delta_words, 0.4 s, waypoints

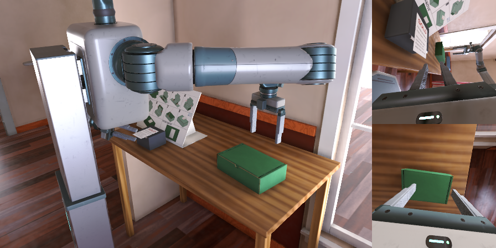R 300 537 1074, 0 100 0, 57 0 -82, 119. L -283 621 1297, 94 25 -25, 24 -97 -5, 40. Base. Camera 729, -2 41 91, 100 4 0

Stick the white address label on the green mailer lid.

R right 0 tipaway 0 L left 51 down 15 away 57 ccw 16 tipright 7 B500500500
